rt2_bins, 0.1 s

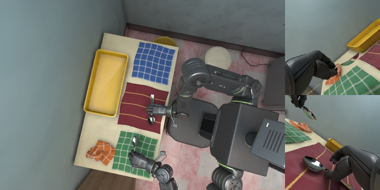R 462 12 31, 44 18 -88, 89 7 46, 28, tips 13 19 104, 18 59 105, 3 60 105, -10 60 102, -23 62 92. L 504 240 121, 47 -7 -88, -88 0 -47, 0, tips 13 -35 104, 18 -44 105, 3 -43 105, -10 -38 102, -23 -40 92. Base. Camera 517 -6 995, 2 -7 -100, -97 -26 0

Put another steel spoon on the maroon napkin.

0 129 128 128 128 129 130 166 128 128 128 128 128 128 128 128 128 128 128 128 128 128 128 128 128 128 128 128 128 255 128 128 128 128 128 128 128 128 128 128 128 128 128 128 128 128 128 128
